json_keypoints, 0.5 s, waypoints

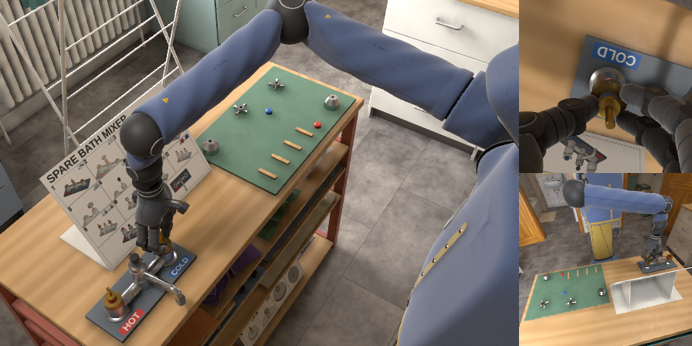R 765 134 99, 0 1 -100, -16 99 1, 17, tips 0 -17 176, 15 24 179, -15 23 179. Base. Camera 175 694 1192, 33 -58 -74, -88 -48 -1
{"arm": {"points": [765.1, 132.6, 219.3, 767.4, 115.2, 99.1, 761.6, 151.9, 99.4], "thumb": [0.0, -16.6, 176.1], "index": [15.2, 23.7, 178.7], "middle": [-15.2, 22.5, 178.9]}, "base": [0.0, 0.0, 0.000]}

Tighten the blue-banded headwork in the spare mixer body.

{"arm": {"points": [760.2, 133.0, 218.9, 752.3, 124.9, 99.0, 767.1, 141.5, 98.9], "thumb": [0.0, -4.7, 170.4], "index": [15.2, 11.0, 174.3], "middle": [-15.2, 9.7, 174.1]}}
